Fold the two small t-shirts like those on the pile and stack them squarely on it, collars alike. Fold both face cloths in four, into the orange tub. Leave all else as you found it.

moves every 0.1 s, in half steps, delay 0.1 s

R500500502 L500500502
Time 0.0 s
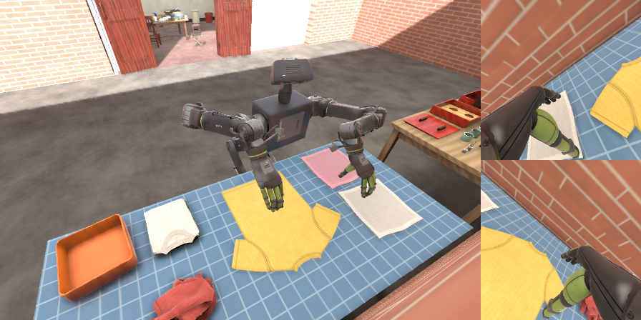C543 R525647366499600500551501414096t515488623i521606624m504606625r487607622l472604602e455614435 L613667395499600499449500586096t515512623i521394624m504394625r487393622l472396602e654636471

R500494502 L500496502
R502480502e500482500 L500482502e500482500
R502464502e500464500 L502466502e500464500
R502456502e500454500 L502454502e500454500
R500458502e500456500 L502458502e500456500
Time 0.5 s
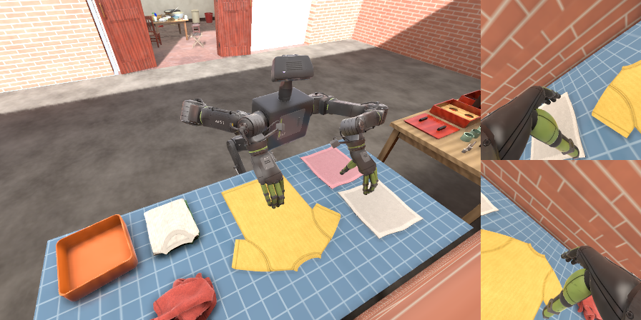C543 R525640366500600500551501414096t515488623i521606624m504606625r487607622l472604602e455608435 L613660395500600499449500586096t515512623i521394624m504394625r487393622l472396602e654630471

R500462502e498460500 L500464502e500460500
R500476502e498472500 L500478502e502474500
hold
hold
hold
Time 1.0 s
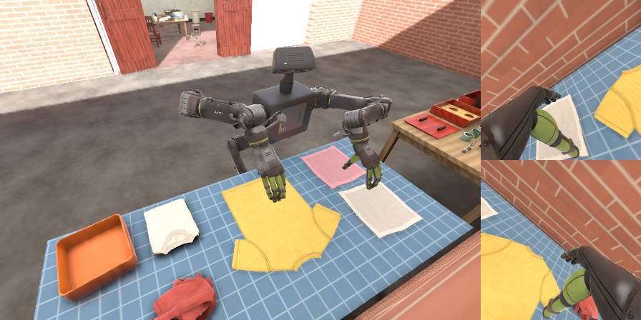C543 R525635366500600501551501414096t515488623i521606624m504606625r487607622l472604602e455602435 L613655395499600500450500586096t515512623i521394624m504394625r487393622l472396602e654624471

hold
hold
B500498499
B499492495
B497483489
B496474482
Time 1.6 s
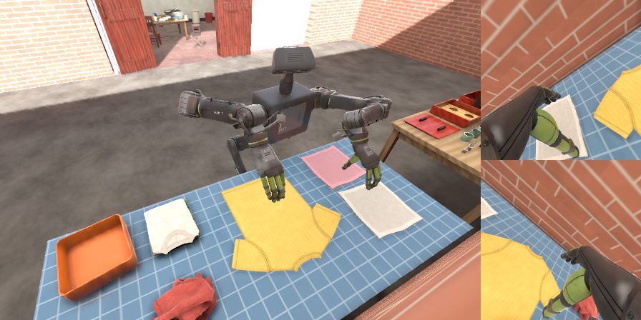C543 R522635366499600500550501414096t515488623i521606624m504606625r487607622l472604602e451602435 L611655394499600499450500587096t515512623i521394624m504394625r487393622l472396602e651624468

B495465476
B493458471
B492452468
B491447465
B490443462
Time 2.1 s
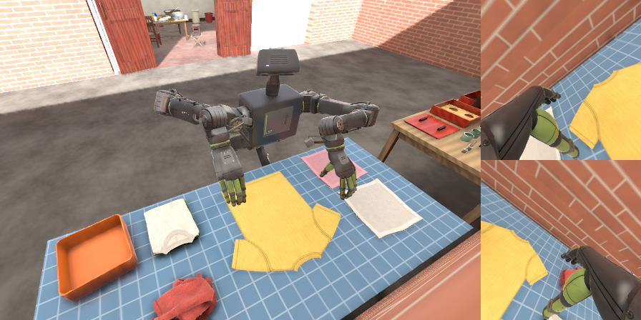C543 R486635362499600500541501409096t515488623i521606624m504606625r487607622l472604602e420602439 L577655381499600500460500591096t515512623i521394624m504394625r487393622l472396602e623624449

B490442461
B490442461
B490443462
B491446463
B492451466
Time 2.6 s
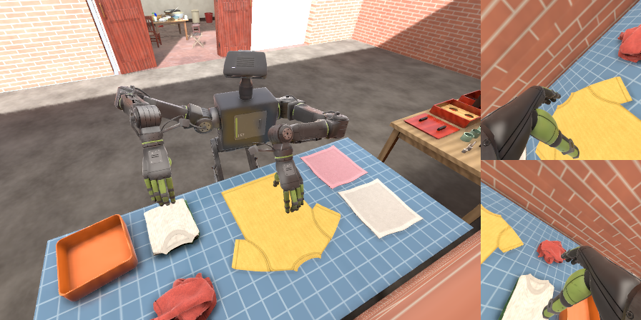C543 R434635363500600501528501404096t515488623i521606624m504606625r487607622l472604602e381602449 L527655369499600500473500596096t515512623i521394624m504394625r487393622l472396602e583624429

B493457471
B494463475
B496471480
B497480486
B498490493
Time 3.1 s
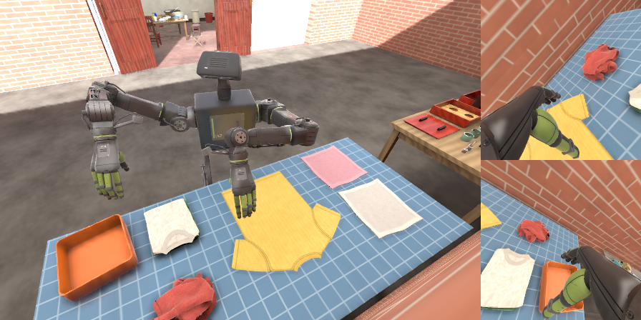C543 R401635369500600501518500402096t515488623i521606624m504606625r487607622l472604602e359602457 L494655365500600500483500599096t515512623i521394624m504394625r487393622l472396602e558624421

hold
hold
hold
hold
hold
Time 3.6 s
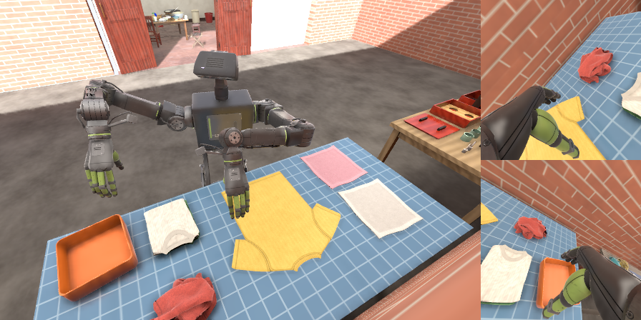C543 R399635369500600501517501402096t515488623i521606624m504606625r487607622l472604602e358602458 L492655365499600500484500599096t515512623i521394624m504394625r487393622l472396602e557624420

hold
hold
hold
L500502502
L497504505503502504500
L493508509505504507500
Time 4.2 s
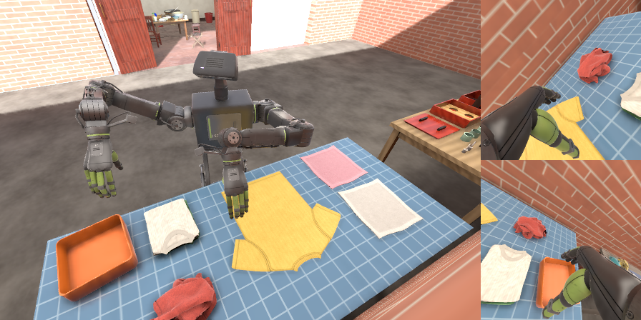C543 R399635369500600501517501402096t515488623i521606624m504606625r487607622l472604602e358602458 L491655365498600501484499599096t515512623i521394624m504394625r487393622l472396602e557624420

L492512512508504511500e506504501
L487516516511504514500e509502503
L481516521515506518500e511506502
L478516526518508521500e515508504
L475516531520506525500e515510504
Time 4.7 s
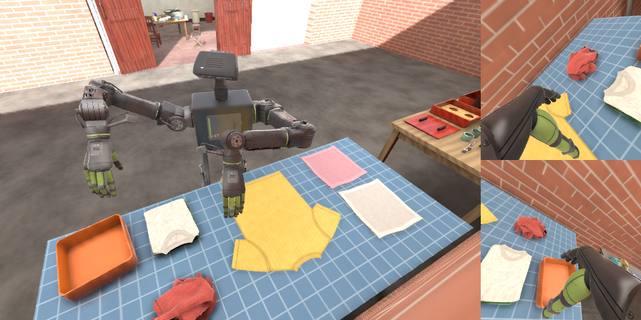C543 R399635369500600501517501402096t515488623i521606624m504606625r487607622l472604602e358602458 L486659370484598513491486599096t515512623i521394624m504394625r487393622l472396602e560626421

L469516536523506531500e517514503
L466510540524508535500e517514503
L464504542527506538500e519514505
L463498545531504541500e521516507
L461488547534502545500e521518507
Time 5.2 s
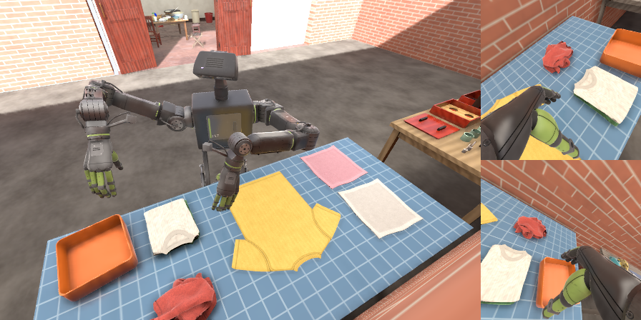C543 R399635369500600501517501402096t515488623i521606624m504606625r487607622l472604602e358602458 L475660382456582537505461592096t515512623i521394624m504394625r487393622l472396602e565630422

L463478547535500549500e524518508
L465466544537498551500e526520510
L470454539539494554500e526524510
L475442531542490556500e526522512
L483432521546488559500e529526513
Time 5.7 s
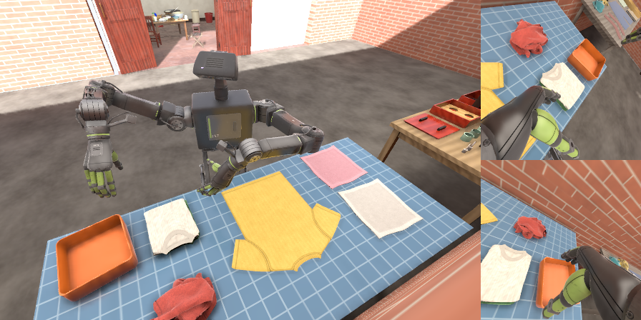C543 R399635369500600501517501402096t515488623i521606624m504606625r487607622l472604602e358602458 L465647393424535555527439575096t515512623i521394624m504394625r487393622l472396602e572635425

L493424509548484559500e529524515
L507416495550480559500e529522517
L521416480555476560500e532530519
L537416465559472561500e534528521
L553424453560470559500e535526525
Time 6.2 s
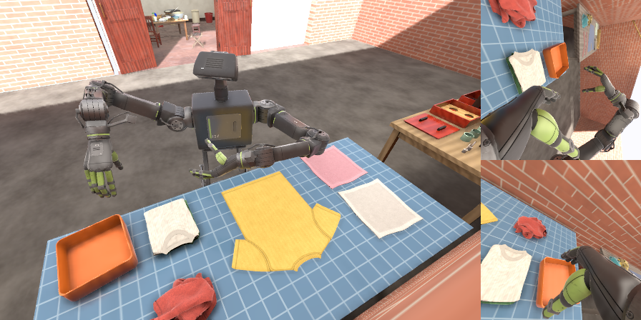C543 R399634369500600500517500402096t515488623i521606624m504606625r487607622l472604602e358602458 L467622389415463538552431550096t515512623i521394624m504394625r487393622l472396602e580642430

L569438440564468556500e535530529
L584448431568466556500e538532534
L599468425570464553500e541528540
L609492421573464551500e537526538
L619512421577464548500e537522542
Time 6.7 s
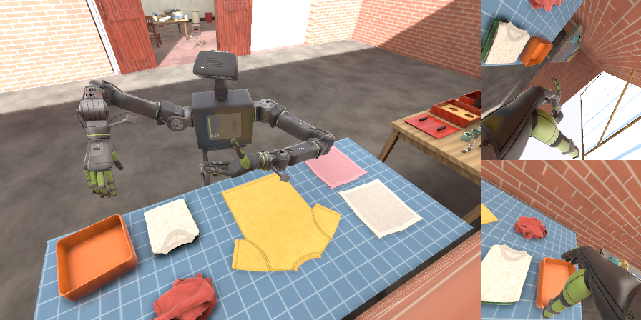C543 R399635369500600501517501402096t515488623i521606624m504606625r487607622l472604602e358602458 L493609368445421473574439528096t515512623i521394624m504394625r487393622l472396602e590649440

L627534424579464546500e536520545
L636556427581460545500e534522547
L643576434583458545500
L649596443586458544500
L657606458587456546500e525506542
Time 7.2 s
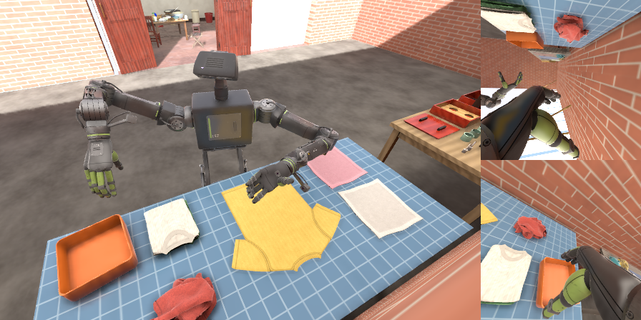C543 R399635369500600501517501402096t515488623i521606624m504606625r487607622l472604602e358602458 L532627346497455411589458518096t515512623i521394624m504394625r487393622l472396602e599652452

L658612478585452547500e523510543
L652614501583452547500e521502539
L641608521581454547500e518496534
L626598540577456548500e515496532
L609586557571458547500
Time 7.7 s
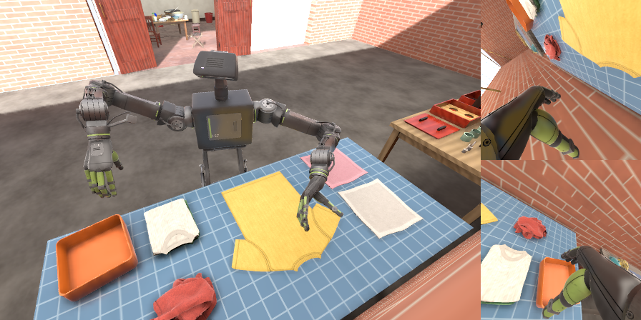C543 R399635369500600501517501402096t515488623i521606624m504606625r487607622l472604602e358602458 L573659348539537415592481534096t515512623i521394624m504394625r487393622l472396602e605653462

L590570568564462546500
L573556573558466545500
L557542574554470542500
L543532574549474538500
L532520572542478536500
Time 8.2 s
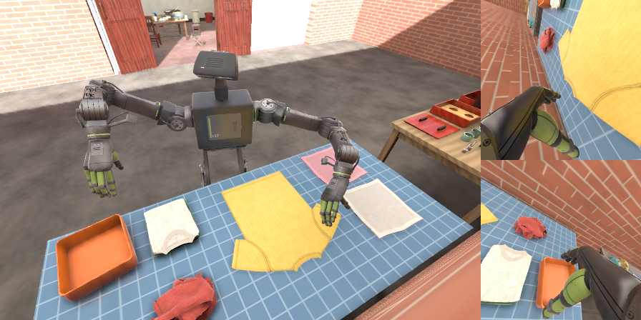C543 R399635369500600501517501402096t515488623i521606624m504606625r487607622l472604602e358602458 L592675369531587461584495554096t515512623i521394624m504394625r487393622l472396602e608650470

L523512567538482532500
L518506562533486529500
L513500553529488526500e502504514
L510496545524490522500
L506498537519492519500
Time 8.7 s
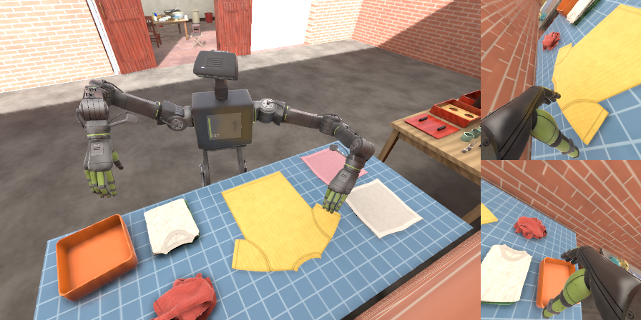C543 R399635369500600501517501402096t515488623i521606624m504606625r487607622l472604602e358602458 L595677386508599491577499564096t515512623i521394624m504394625r487393622l472396602e609650475

L505496530516494513500
L504496522512496508500
L502498512507498505500
L501500506503500504500
hold
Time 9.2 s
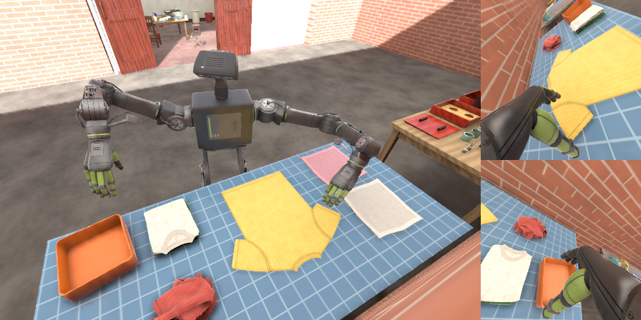C543 R399635369500600501517501402096t515488623i521606624m504606625r487607622l472604602e358602458 L596676392500600500575500566096t515512623i521394624m504394625r487393622l472396602e609649476

hold
hold
hold
L500502500
L500504500
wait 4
R496504501
R492506501500502498500
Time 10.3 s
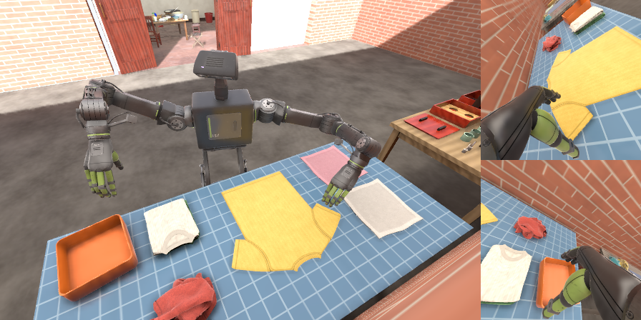C543 R399635369500600501517501402096t515488623i521606624m504606625r487607622l472604602e358602458 L596676392500600500575500566096t515512623i521394624m504394625r487393622l472396602e609649476

R486510502499502494500
R480514501501504492500
R474520500500504490500
R472524501500504488500e482536511
R472530503500504486500e480542512
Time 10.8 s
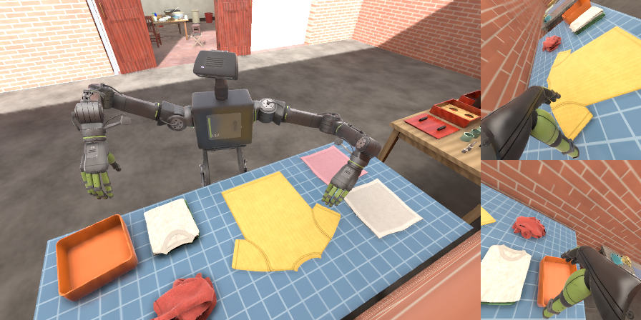C543 R395638369507600500514499401096t515488623i521606624m504606625r487607622l472604602e354609460 L596676392500600500575500566096t515512623i521394624m504394625r487393622l472396602e609650476

R474536502501504482500e477552510
R476546500503504479500e477562506
R483554497503502479500e478570502
R493558495502500477500e481578497
R507562491502498475500e486584490
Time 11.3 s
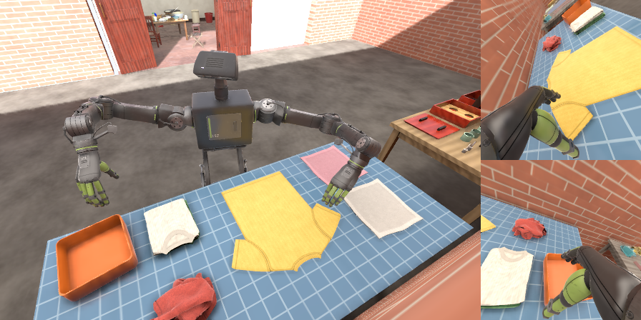C543 R389649369525597501511498401096t515488623i521606624m504606625r487607622l472604602e348627461 L596676392500600500575500566096t515512623i521394624m504394625r487393622l472396602e609650476

R522568488502496475500e491588481
R540568485504492475500e498592474
R560568482504486473500e510592460
R580564479502482473500e519590454
R602556479500478476500e529588444
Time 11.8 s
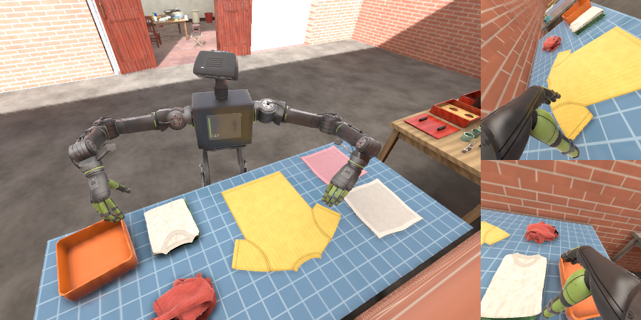C543 R401667365548588507519498402096t515488623i521606624m504606625r487607622l472604602e349652452 L596676392500600500575500566096t515512623i521394624m504394625r487393622l472396602e609650476

R625546481500474478500e541582432
R644534486498470478500e552572424
R657520492497468480500e562560421
R671508502495464485500e573550415
R681496514492460487500e585536411
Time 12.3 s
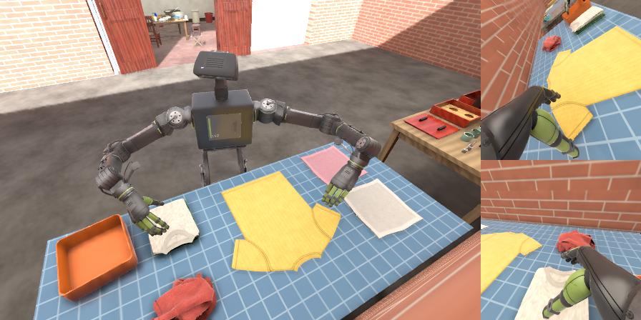C543 R439676363560577522544491411096t515488623i521606624m504606625r487607622l472604602e365670431 L596676392500600500575500566096t515512623i521394624m504394625r487393622l472396602e609650476

R683484530490458489500e591520414
R684476546487456494500e597506415
R681472561484456499500e602494420
R673468577482456501500e608482427
R661468589478456504500e607468436
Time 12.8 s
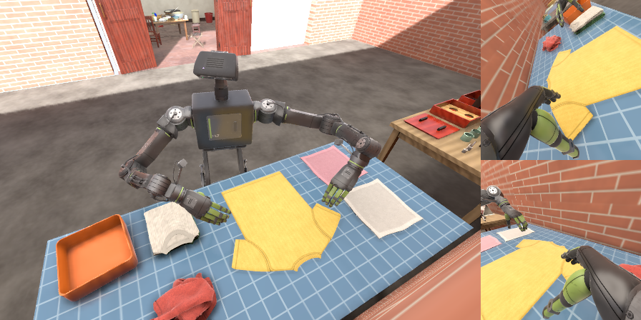C543 R489670375551577537576480438096t515488623i521606624m504606625r487607622l472604602e392671408 L596676392500600500575500566096t515512623i521394624m504394625r487393622l472396602e609650476

R647474601477456506500e607458446
R632480608475458508500e604452456 L498500502
R613486609475460508500e600450467
R597496609473462511500e595446476
R583502608472466513500e591444485
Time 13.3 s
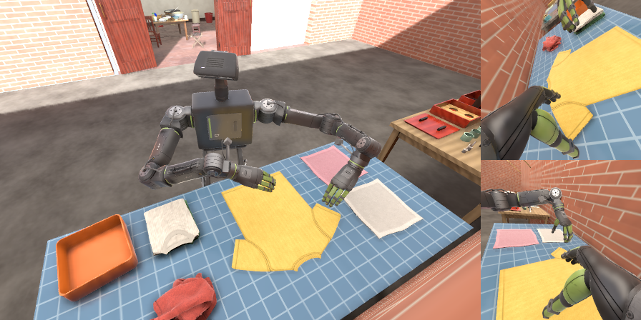C543 R524665403529589535595477478096t515488623i521606624m504606625r487607622l472604602e421657397 L596676392500600500575500566096t515512623i521394624m504394625r487393622l472396602e609650476

R568510602474468512500e586446494
R554516594474470512500e579450501
R542522582476474512500e568448505
R531524574477476510500e560452508
R523524563479480510500e553460512
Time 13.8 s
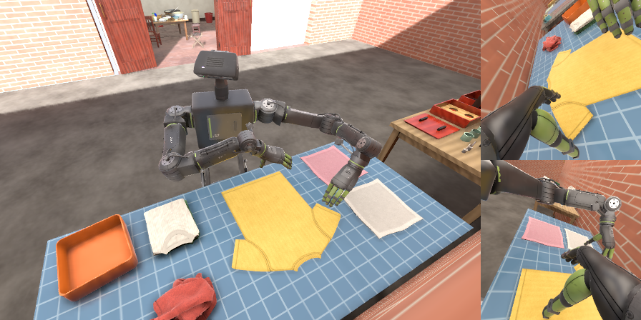C543 R540669428510598517599488511096t515488623i521606624m504606625r487607622l472604602e442643398 L596676392500600500575500566096t515512623i521394624m504394625r487393622l472396602e609650476

R517522552481482509500e547468512
R511522543483486509500e538474512
R508518533487488506500e530476511
R504516524490492504500
R503510516494494501500
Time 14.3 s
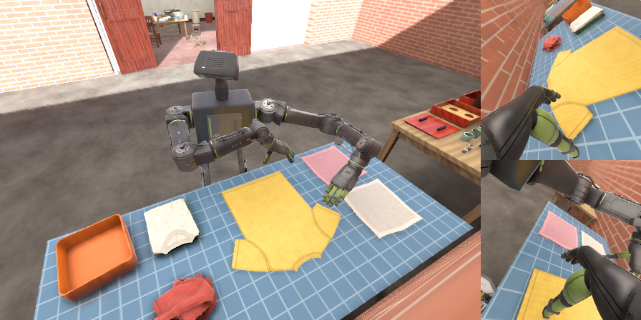C543 R543675440501600502596499526096t515488623i521606624m504606625r487607622l472604602e452636401 L596676392500600500575500566096t515512623i521394624m504394625r487393622l472396602e609650476

R499506508496498501500
hold
R498500500500500500500
hold
hold
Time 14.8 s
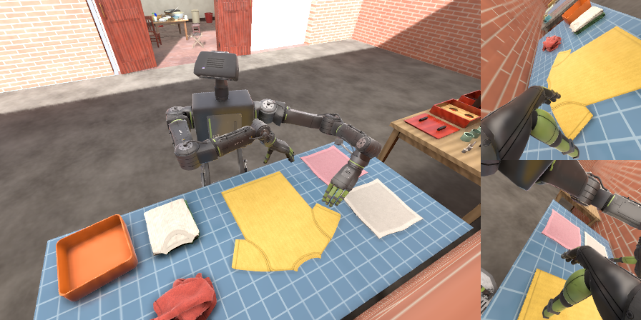C543 R544676441500600500596500528096t515488623i521606624m504606625r487607622l472604602e452636401 L596676392500600500575500566096t515512623i521394624m504394625r487393622l472396602e609650476

hold
hold
R496502503
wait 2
R498500500
hold
Rt500504501i500496501m500495500r500495500l500497502 Lt500496501i500504501m500505500r500505500l500503502
R498506500t500512501i500488501m500488500r500488500l500491505e500496500 L500506500t500489501i500512501m500512500r500512500l500509505
R500512502500498500500t500510501i500486501m500488500r500488500e502490502 L499512496t500488501i500514501m500512500r500512500
